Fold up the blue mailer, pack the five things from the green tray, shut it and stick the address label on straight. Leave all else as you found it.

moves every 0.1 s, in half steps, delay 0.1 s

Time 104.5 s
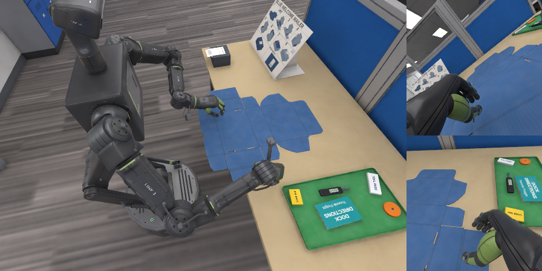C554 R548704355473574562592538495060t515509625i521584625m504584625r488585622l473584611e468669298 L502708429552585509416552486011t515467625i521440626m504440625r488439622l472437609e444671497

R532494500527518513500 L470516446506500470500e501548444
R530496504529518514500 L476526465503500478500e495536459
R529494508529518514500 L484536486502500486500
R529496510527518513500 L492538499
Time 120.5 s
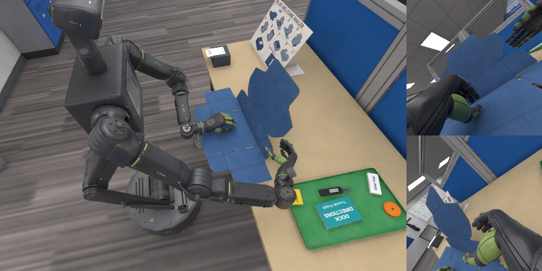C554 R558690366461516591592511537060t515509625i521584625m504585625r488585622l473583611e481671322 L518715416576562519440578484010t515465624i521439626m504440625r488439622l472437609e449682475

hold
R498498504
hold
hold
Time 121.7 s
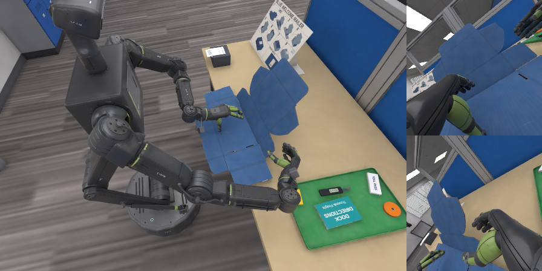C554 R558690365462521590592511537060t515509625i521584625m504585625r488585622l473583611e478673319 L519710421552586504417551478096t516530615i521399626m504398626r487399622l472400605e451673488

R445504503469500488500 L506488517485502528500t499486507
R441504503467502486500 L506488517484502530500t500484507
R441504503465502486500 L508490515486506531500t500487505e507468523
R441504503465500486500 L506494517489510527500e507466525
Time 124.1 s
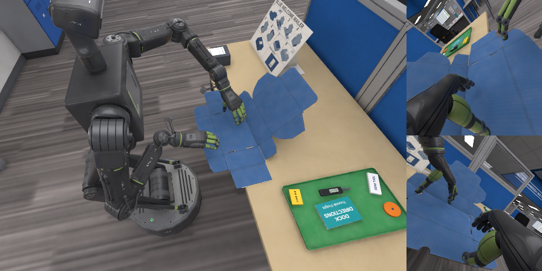C554 R488711389554584508584445502060t515509625i521584625m504585625r488585622l473583611e401697319 L518711432507600500449504586096t515510624i521397625m504397625r487397622l472398604e458636505

R499534524493504471500 L508518503504524500500
R534518518496500481500 L520532504e510520483
R539506511499500492500 L518540504e508524483
R520500502 L508536501e503522488
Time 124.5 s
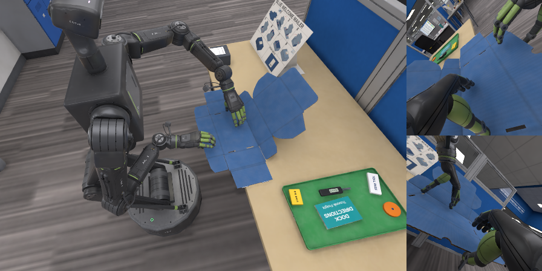C554 R490717394569572503572431504061t515509625i521585625m504585625r488585622l473583611e404699323 L521716433507600501461501592096t515510624i521397625m504397625r487397622l472398604e459641501

L498526502
Rt501502500 L494526503
Lt500497501
Rt501502500
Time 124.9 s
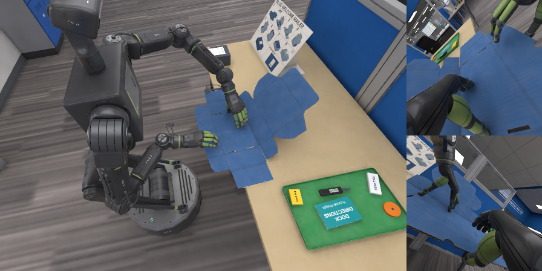C554 R491717394569572503572431503061t515508625i521585625m504585625r488585622l473583611e405699324 L522717432509600500461503592096t514512623i521397625m504398624r487397622l472398604e459641501

Rt500502500 Lt501496501m499498501
hold
Lm499498502
R506502499t500503500 Lt501495502
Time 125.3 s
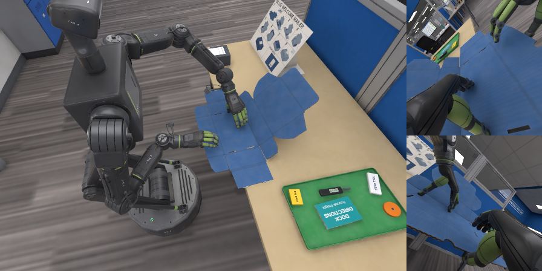C554 R491717394569572503572431503061t515508624i521585625m504585625r488585622l473584611e405699323 L522717432508600501461503592096t514512623i521397625m504397624r487397622l472398604e460641501

Lm499498502
Lt501494502
hold
Lm499498501
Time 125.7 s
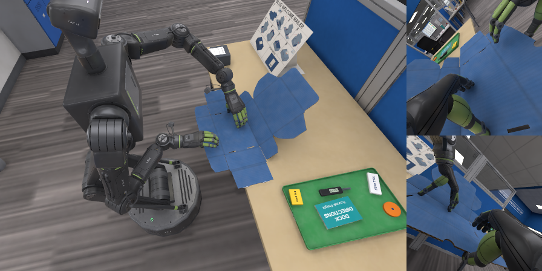C554 R491717394569572503572431503060t515509624i521585625m504585625r488585622l473584611e405699323 L522717433509600500461503592096t515511623i521397625m504397625r487397622l472398604e459641501

R506494501 Lt501494502
R516466500499496506500
R528434501498492514500 Lt502494502m499497501
R546426505499494524500t501504500e546512524
R559436511498498532500e592518537 L496526502503502504500
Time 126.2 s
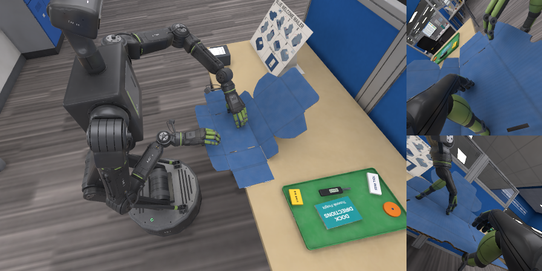C554 R495708394564577505577436506062t515507624i521585625m504585625r488585622l473584611e409700326 L522717433509600500461503592096t515510624i521397625m503397625r487397622l472398604e459641501

R567454514498498536500t501506500e624514539
R571470517498498536500e637502537 Lm501499501
R576488517502498534500t502509500e634486526 Lm501500500
R579502514506498533500t502510500e619476514 Lt500495501m502500500
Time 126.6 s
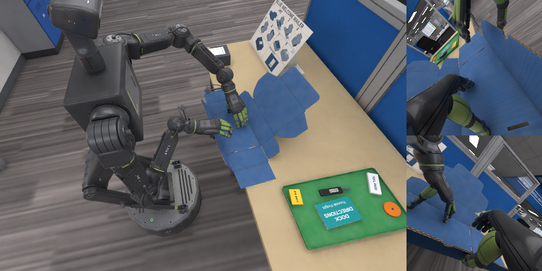C554 R508700398542591505590458508064t513505624i521585625m504585625r488585622l473584611e437701333 L522717432509600501461503592096t516509624i521397625m503395626r487397622l472398604e460641501

R573516511511500529500t503510500e581478510
R564524508512500522500t503510500 Lm502500501
R546526505507500511500t503511500 L492526503t499494502
R530522504 Lm502501501
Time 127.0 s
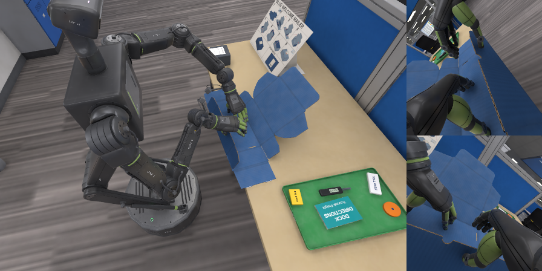C554 R521704400524596512597475507062t514507624i521585625m504585625r488585622l473584611e449697335 L523717432508600501461502592096t516510624i521397625m503395625r487397622l472398604e460641501

R518514502l500499500 Lt498493502
Rt502510500l499503499
R506504499500502500500 Lm502502502
hold
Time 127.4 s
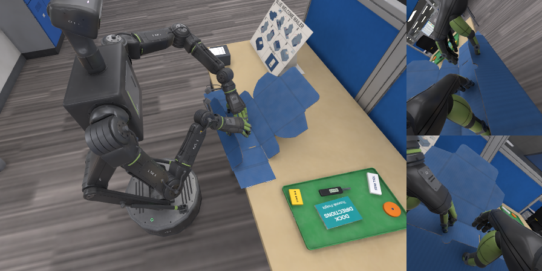C554 R523706401523597512597476507061t515508624i521585625m504585625r488585622l473582611e450697336 L522717432508600501461502592096t516510624i521397625m503395625r487397622l472398604e460641501

Lm503503502
Rt503511499
R500502498500502498500 Lt498494501
R473486493497502492500
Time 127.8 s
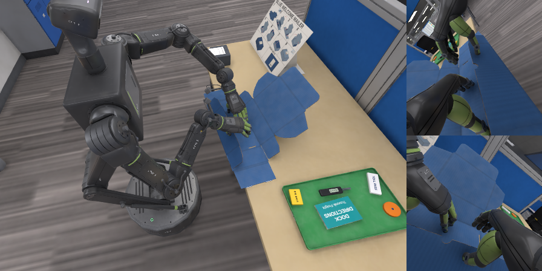C554 R523705401523597512597476507059t515510624i521585625m504585625r488585622l473583611e450697336 L523717433509600501461503592096t516510624i521397625m504395625r487397622l472398604e460641501

R441470487492502483500 Lm503504501
R424472483489502475500t502505500 Lt497493502
R422482483491502471500t501502501e444512465
R438488480498502480500t500499501e452506462 Lt496492502
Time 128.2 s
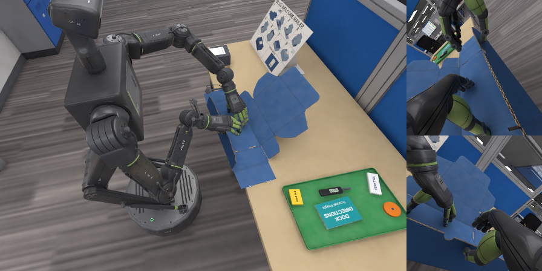C554 R509699398540592506591460508052t517517624i521585625m504585625r488585622l473583611e440700330 L523717432508600501461503592096t516510624i521397625m504396625r487397622l472398604e460641501

R460488479507500493500t500497501e468502466
R488488478515498510500t499496500e491496477 Lt498494502i500502501m501503501
R509486479519498524500t498494500e514494488 Lt499491502i500504501m500504501r500506500l500504502
R519482478519496530500 Lt500494502i500503501m500503501r500499500l500499500
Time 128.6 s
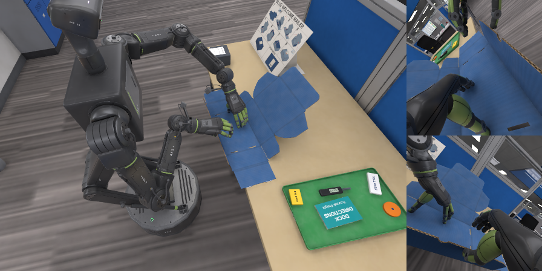C554 R505696394535592515593464505057t516513625i521585625m504585625r488585622l473583611e438699325 L523717432509600501460503592096t515510624i521398625m503396625r487398622l472399604e460641501

R519482480519496530500 Lt500495501i500501500
R519482480519496530500 Lt499496501
R519482480520496531500t500499500 Lt499497501m501502501
R524484481520494531500 Li500498500
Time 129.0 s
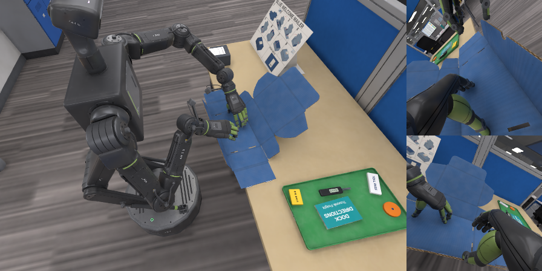C554 R508692390513595530599485504059t515510625i521585625m504585625r488585622l473584611e444697324 L523717432509600500461503592096t516510623i521400626m503396625r487396622l472399604e460641501

R530486483521492529500 Lt499497501
R536488484519490528500 Lt499497501
R538490482519490526500 Lm501501501
R540490483521490527500
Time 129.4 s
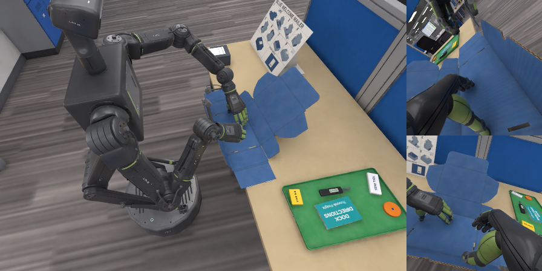C554 R514689387490589544599505511060t515510625i521585625m504585625r488585622l473584611e451694324 L523717432509600501461503592096t516511623i521398625m503396625r487396622l472399604e460641501

R542490483521490529500 Lt499498501
R542490485521490529500
R542492483521490527500
R544502473519492524500 Li500499500
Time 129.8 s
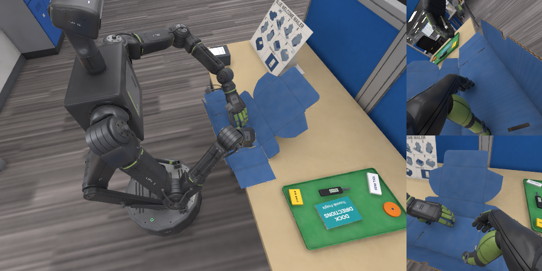C554 R523687383469576557595523521060t515510625i521585625m504585625r488585622l473584611e460690325 L523717432509600501461503592096t516511623i521398625m503396625r487396622l472399604e460641501

R547512461517492524500
R549528443515494522500
R553540430512496520500
R554548422510496519500 Lt499495501i500501500
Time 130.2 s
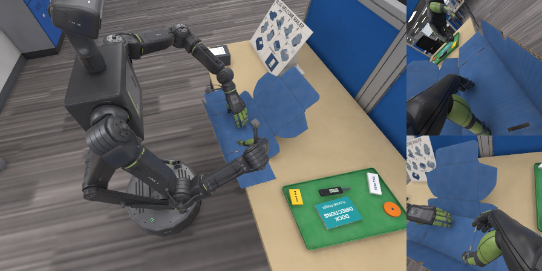C554 R533692372454562563588536530060t515510625i521585625m504585625r488585622l473584611e466685322 L523717432508600501461503592096t516511623i521398625m503396625r487396622l472399604e460641501

R549546427508496517500 Lt499493502i500502501m501502501
R530528455505498509500 Lt499492502
R510508485 Lt499493502
R500500500498500500500
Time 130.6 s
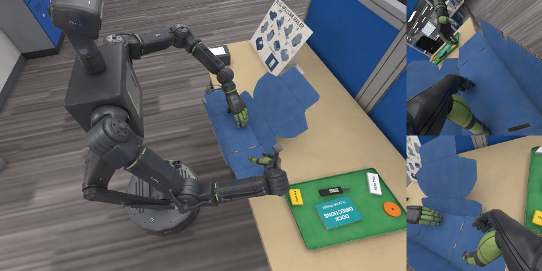C554 R540698361447555565585541534060t515510625i521585625m504585625r488585622l473584611e471680319 L523717432508600501461503592096t516511623i521399626m503396624r487396622l472399604e460641501

hold
Li500501500
Lt499495501
Lt499496501i501500500m501501501
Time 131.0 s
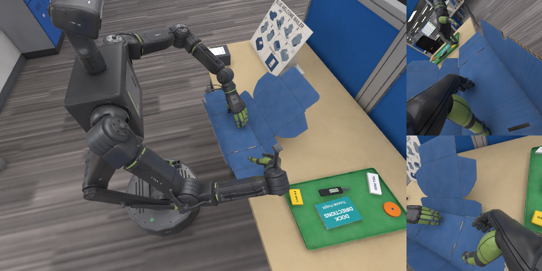C554 R539698362447555565585541533060t515510625i521585625m504585625r488585622l473584611e471680319 L523717432508600501461502592096t516511623i521398625m503396624r487396622l472399604e460641501

R498500502
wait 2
Lt499496501
hold
Lt499497501
R500502500500502500500 L491524507i500499500
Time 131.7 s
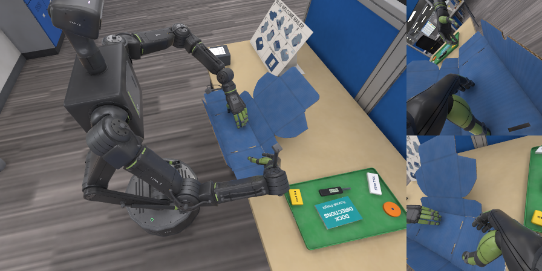C554 R539698362447555565585541533060t515510625i521585625m504585625r488585622l473584611e471680319 L523717432508600501461502592096t516511623i521398625m503396624r487396622l472399604e460641501

R502504496500506498500 L491524511502508502500
R503506494500508496500 L490524515502512502500t499495501i500501500
R503508492498510496500 L492524517502512502500t498494502i500502501m501502501
R503508494498510496500 L492526517502512502500t497493502i500503501m501503501
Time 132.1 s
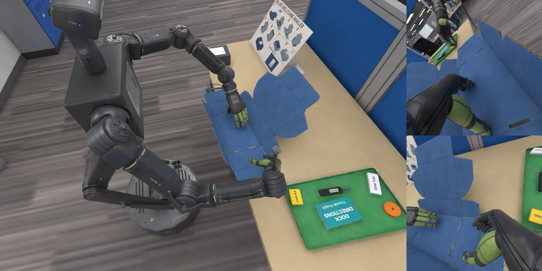C554 R540699360452557567587540528060t515510625i521585625m504585625r488585622l473584611e469682319 L523717433508600501466502594096t520509624i521398625m502395625r487396622l472399604e460642501

R503508494500510496500 L492526519500514502500t495495501i500502501
R503508494500510496500 L491526521500514502500t494498500i500502500m502504501
R503510494498510496500 L493526523500514500500t493500500i500501500
R502506496498506496500 L493526521500512500500
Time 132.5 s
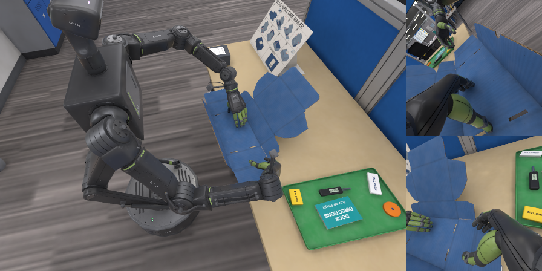C554 R541702358459558571590537521060t515510625i521585625m504585625r488585622l473584611e466684318 L523717434507600501473501596091t524504625i521400626m503395625r487396622l472399604e459644500

R502502500500502498500 Lt491504499i500498500m501503501
hold
hold
hold
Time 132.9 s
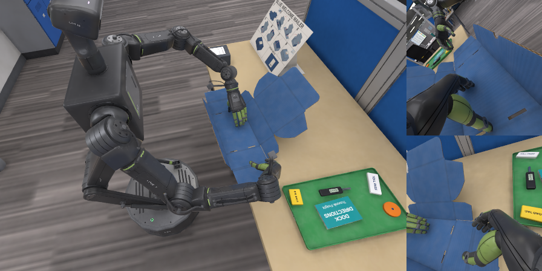C554 R541702358461558571591536521060t515510625i521585625m504585625r488585622l473584611e465685318 L523717435507600501475501597093t523505625i521398625m503395625r487396622l472399604e459644500

Li501499500
hold
R501498506
hold
R500498504 L494528515
hold
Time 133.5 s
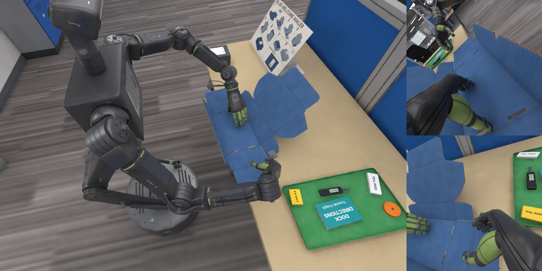C554 R541702358461558571591536521060t515510625i521585625m504585625r488585622l473584611e465685318 L523717435507600501475501597093t523505625i521398625m503395625r487396622l472399604e459644500

Lt492504499
R502500502498500500500
R507502505487496492500
R511504509475492487500
R513506512470492484500
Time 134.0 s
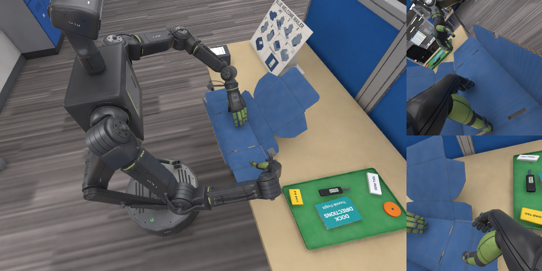C554 R542703359461566564592534520060t515510625i521585625m504585625r488585622l473584611e466684318 L523717435507600501475501597093t523505625i521398625m503395625r487396622l472399604e459644500

R515506512468492482500
R513506512468490482500
R513506512470490482500
R513508512470490482500
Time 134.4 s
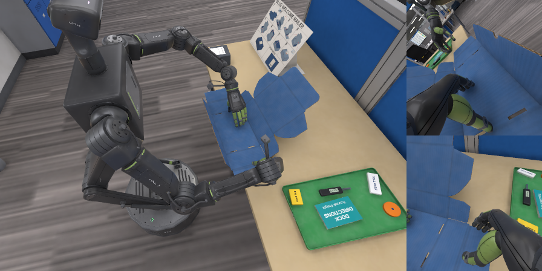C554 R546706360468584544595526520060t515510625i521585625m504585625r488585622l473584611e468682318 L523717435507600501475501597093t523505625i521398625m503395625r487396622l472399604e459644500

R513508512470492484500
R513508512470492484500
R512508514470490482500
R510508513468490482500
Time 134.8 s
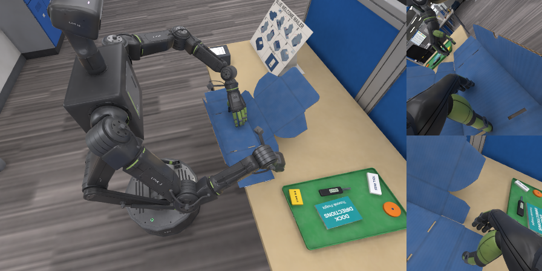C554 R549708361477595521596519521060t515510625i521585625m504585625r488585622l473584611e470681319 L523717435507600501475501597093t523505625i521398625m503395625r487396622l472399604e459644500

R510510513470492484500
R511514511474492485500
R507520509477492487500
R501532506485496492500
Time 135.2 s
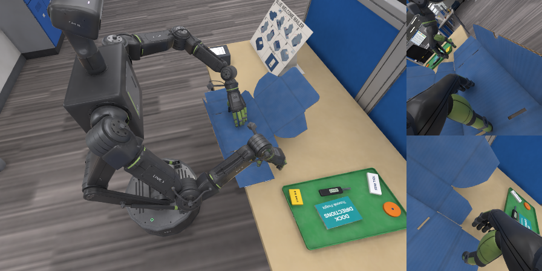C554 R551712362487599499596513524060t515510625i521585625m504585625r488585622l473584611e471681320 L523717435507600501475501597093t523505625i521398625m503395625r487396622l472399604e459644500

R496538502
R484526498500504500500
R476508495500508500500
R471502492500508500500i500499500
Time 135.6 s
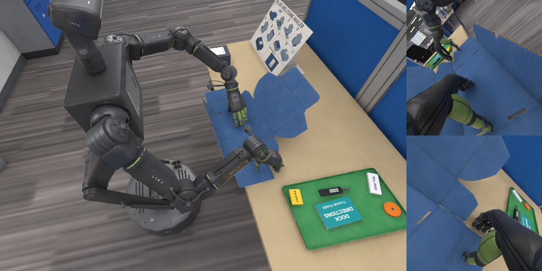C554 R548717361489599497597512521060t515510625i521585625m504585625r488585622l473584611e467684320 L523717435507600501475501597093t523505625i521398625m503395625r487396622l472399604e459644500

R469502492500508502500m500499500
R468502494500510502500m500499500
R468502494500510502500
R471502492500508502500
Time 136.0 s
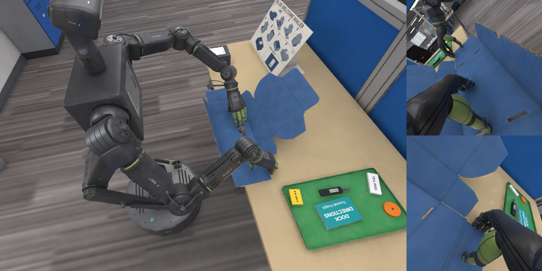C554 R542716360489599499598511515061t515510625i521585625m504588625r488585622l473584611e462686317 L522717435507600500476501597094t520506625i521398625m505396625r487396622l472399604e459644500

R473502491502508504500i500498500m500496500
R489494491509508509500m500495500
R509482493520506515500i499498500m499494500
R515478494528506517500
